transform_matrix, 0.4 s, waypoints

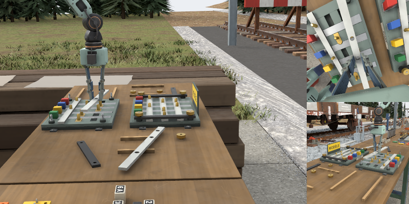R 472 201 89, -1 0 -100, 99 -13 0, 24. Base. Camera 667 -1386 439, 2 97 -24, 100 -2 -2
matrix: 0.126 0.992 -0.005 0.472 0.992 -0.126 -0.004 0.201 -0.005 -0.005 -1.000 0.089; gripper: 0.024
base: 0.000 0.000 0.000

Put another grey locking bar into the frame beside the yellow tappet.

matrix: 0.026 1.000 0.005 0.476 1.000 -0.026 0.006 0.225 0.007 0.005 -1.000 0.075; gripper: 0.014
